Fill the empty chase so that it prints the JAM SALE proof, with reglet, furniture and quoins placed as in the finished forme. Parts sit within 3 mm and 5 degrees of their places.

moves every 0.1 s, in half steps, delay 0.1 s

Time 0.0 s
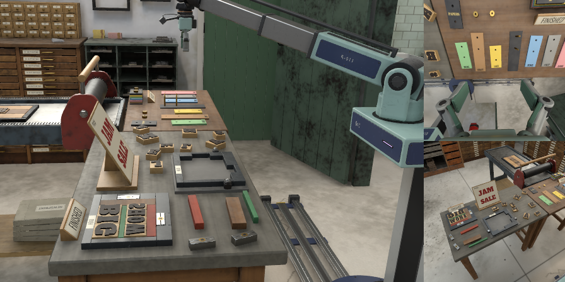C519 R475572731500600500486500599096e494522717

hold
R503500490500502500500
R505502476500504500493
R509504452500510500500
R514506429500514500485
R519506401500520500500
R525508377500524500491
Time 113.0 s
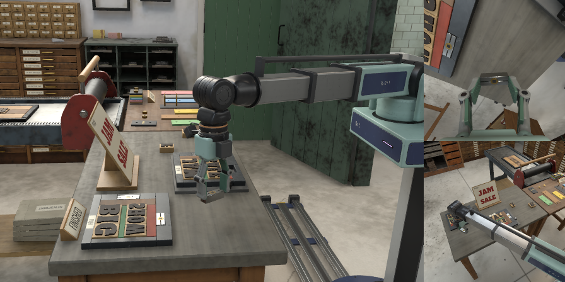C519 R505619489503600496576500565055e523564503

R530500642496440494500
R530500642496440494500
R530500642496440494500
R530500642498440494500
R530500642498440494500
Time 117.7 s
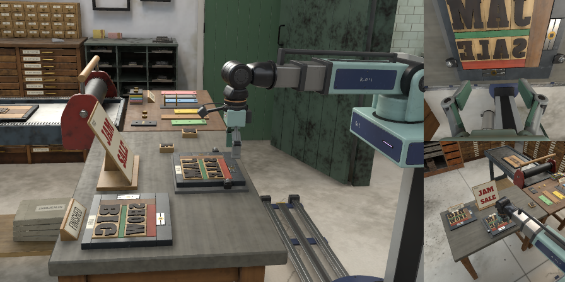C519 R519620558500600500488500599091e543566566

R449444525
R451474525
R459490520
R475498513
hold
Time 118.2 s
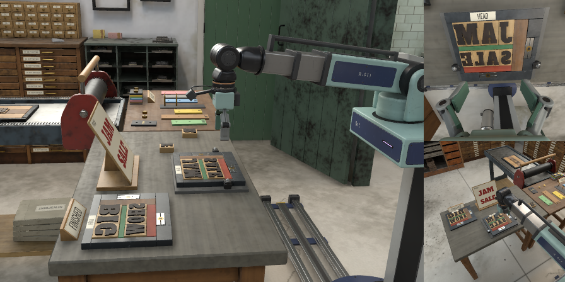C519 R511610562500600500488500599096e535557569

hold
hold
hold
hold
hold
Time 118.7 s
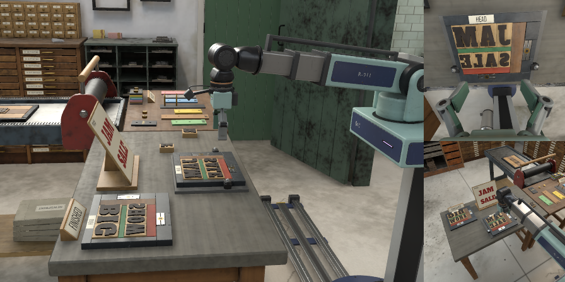C519 R510611563500600500488500599096e534557569

hold
hold
hold
hold
hold
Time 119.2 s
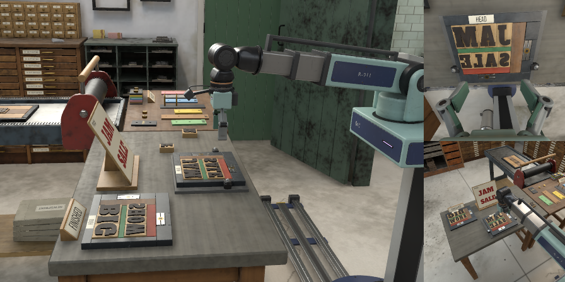C519 R510611563500600500488500599096e534557569

done
